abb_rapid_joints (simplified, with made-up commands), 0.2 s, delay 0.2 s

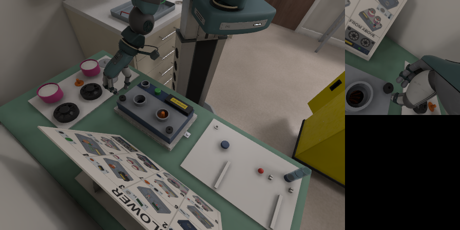R joints 68 38 123 -20 1, 260 -464 114, 1 -2 -100, 36 -93 2, 23, tips 15 28 125, 24 66 125, 6 66 125. Torso joints 738. Base. Camera 716 -421 563, -54 20 -81, 26 96 6
MoveAbsJ [68.5,38.5,123.2,-19.8,0.6], v10, fine, tool0;
g_MoveTo 23.2;
Set_thumb [15.1,27.6,124.6];
Set_index [23.5,65.9,125.2];
Set_middle [6.2,65.7,125.2];
Set_torso [738.2];
Set_base [0.0,0.0,0.0];

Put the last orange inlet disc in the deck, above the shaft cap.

MoveAbsJ [78.2,42.3,113.1,-12.9,-0.2], v300, fine, tool0;
g_MoveTo 23.3;
Set_thumb [15.1,27.0,124.7];
Set_index [23.5,66.0,125.1];
Set_middle [6.2,65.4,125.2];
